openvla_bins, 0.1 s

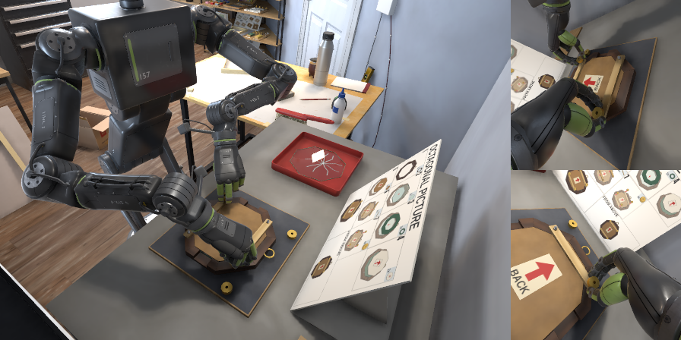R -47 196 669, -4 77 64, 99 10 -6, 15, tips 14 32 124, 25 62 126, 6 62 125, -10 40 58, -21 40 53. L -87 68 820, -3 77 64, -20 -63 75, 16, tips 17 -31 124, 23 -62 125, 6 -63 125, -9 -40 58, -21 -40 53. Base. Camera 632, 4 -77 -64

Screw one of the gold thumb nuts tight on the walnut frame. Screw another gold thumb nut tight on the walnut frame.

128 128 128 127 152 149 1 128 128 128 128 128 128 128 127 128 128 128 128 128 129 127 128 128 128 127 154 149 4 128 128 128 128 128 128 128 128 128 128 128 128 128 128 128 128 128 128
